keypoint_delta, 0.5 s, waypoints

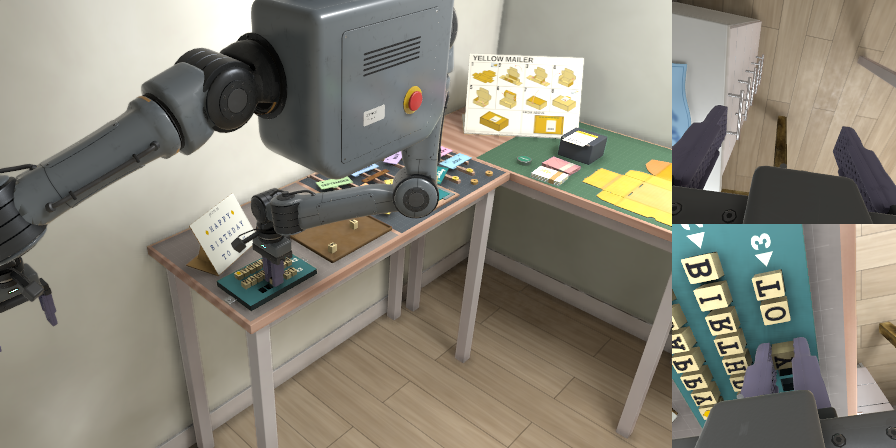R -154 943 1261, 0 100 0, 70 0 -71, 18. L -586 792 895, 0 100 0, 71 0 71, 94. Base. Camera 977, 0 53 85, 100 0 0

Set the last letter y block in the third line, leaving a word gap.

R501503499491500508507499493 B500500500
